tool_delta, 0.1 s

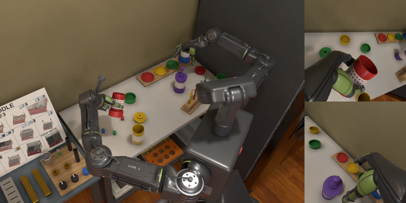R 233 1104 1288, -17 97 -15, -85 -7 52, 95, tips 15 -9 124, 24 100 126, 6 103 126, -10 41 65, -22 39 60. L -110 1099 936, 78 61 14, 51 -48 -71, 51, tips 14 -12 125, 23 -78 125, 5 -79 125, -10 -42 56, -22 -42 51. Base. Camera 2148, 4 75 66, 100 -5 0

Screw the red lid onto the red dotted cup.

R446484526501493513500t500499500i500502500m500500500r500500500l501500500 L500500500500500500485t507440472i498533490m500532487r500500500l501500501 B500500500
